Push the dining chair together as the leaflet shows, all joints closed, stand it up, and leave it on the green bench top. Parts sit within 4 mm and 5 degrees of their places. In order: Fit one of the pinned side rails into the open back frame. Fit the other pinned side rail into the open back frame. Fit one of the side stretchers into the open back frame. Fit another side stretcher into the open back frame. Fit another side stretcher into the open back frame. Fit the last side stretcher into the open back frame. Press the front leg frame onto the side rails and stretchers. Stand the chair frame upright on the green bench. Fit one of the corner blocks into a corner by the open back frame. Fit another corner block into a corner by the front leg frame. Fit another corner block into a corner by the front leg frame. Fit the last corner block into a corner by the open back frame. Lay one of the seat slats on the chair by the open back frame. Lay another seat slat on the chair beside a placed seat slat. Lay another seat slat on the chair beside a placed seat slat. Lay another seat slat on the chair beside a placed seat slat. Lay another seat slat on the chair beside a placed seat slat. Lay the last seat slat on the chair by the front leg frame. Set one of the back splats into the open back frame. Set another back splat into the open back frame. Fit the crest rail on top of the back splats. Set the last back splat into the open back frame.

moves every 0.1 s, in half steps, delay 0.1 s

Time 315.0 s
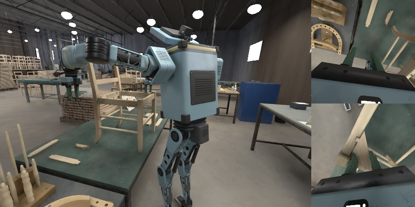C514 R483558592500600500414500449034e558493608 L379544457500600500518500598043e439481410

R500512500
R500510500
R500510500
R500510500
R500508500
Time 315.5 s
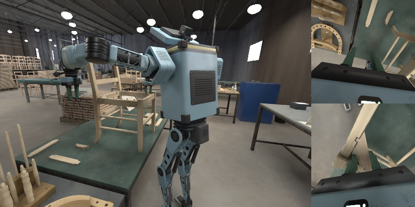C514 R483561592500600500414500449034e558495608 L379544457500600500518500598043e439481410

R500506500
hold
hold
R500500500500500500500
hold
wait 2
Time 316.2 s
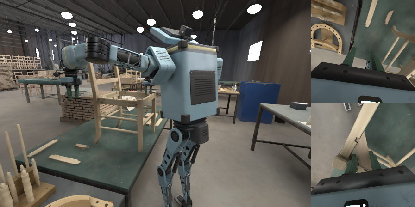C514 R483561592500600500414500449034e558495608 L379545457500600500518500598043e439481410

R500500500500500500510
R500500500500500500509
hold
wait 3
R500498500
R500492500
